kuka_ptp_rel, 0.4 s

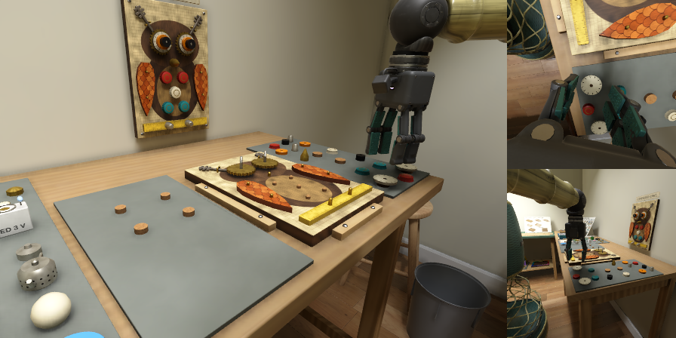R joints 153 73 37 132 -73 -86 -16, 511 -367 859, 0 1 -100, 91 -41 0, 55. Torso joints 425. Camera 288 202 1008, 69 -64 -34, -67 -74 3

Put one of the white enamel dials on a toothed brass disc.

PTP_REL {A1 -0.15, A2 0.22, A3 -0.18, A4 0.13, A5 -0.63, A6 0.18, A7 0.41}
